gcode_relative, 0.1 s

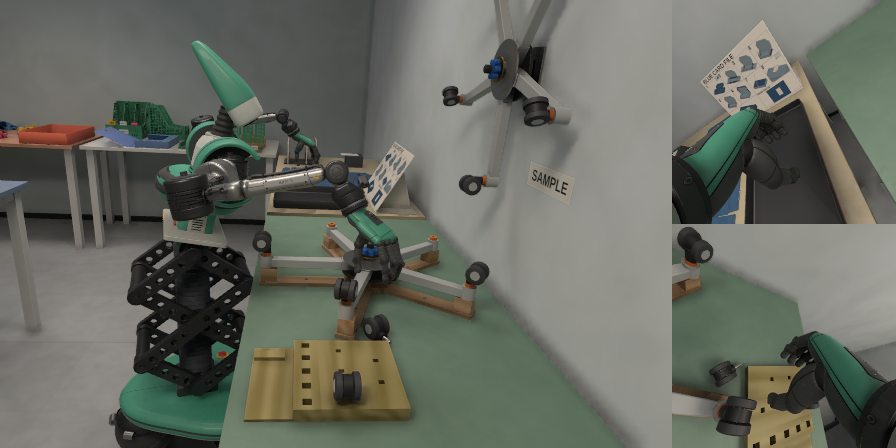R 311 -696 191, -6 -2 -100, 69 -72 -2, 59, tips 14 10 124, 21 84 125, 4 83 126, -13 84 122, -28 86 110. L 479 400 206, 0 -1 -100, -100 9 0, 54, tips 15 -12 124, 21 -82 125, 4 -82 126, -12 -82 121, -27 -84 110. Base. Camera -95 -1515 590, 34 89 -31, 94 -34 6

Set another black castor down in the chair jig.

T1 G91 G1 X2.3 Y2.3 Z-0.2 A0.5 B0.2 C4.1 S58.6
T2 G91 G1 X0.0 Y0.0 Z0.0 A0.0 B0.0 C0.0 S53.8
